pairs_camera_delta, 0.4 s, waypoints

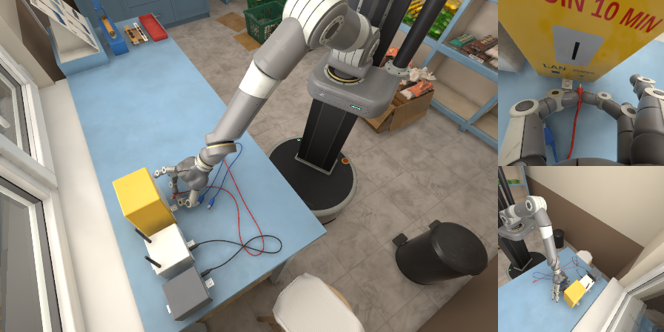R -257 101 856, -63 60 50, -53 -80 29, 4, tips 0 -16 158, 30 94 176, 0 11 161, -30 94 176. Camera 1561, 0 -55 -84

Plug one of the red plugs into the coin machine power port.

position x=-2 y=+1 z=-1 rotation rx=-0.2 ry=-0.4 rz=+0.3 grip=-4 thumb thumb_x=+0 thumb_y=+8 thumb_z=-4 index index_x=+0 index_y=+0 index_z=+0 middle middle_x=+0 middle_y=-12 middle_z=-7 ring ring_x=+0 ring_y=+0 ring_z=+0
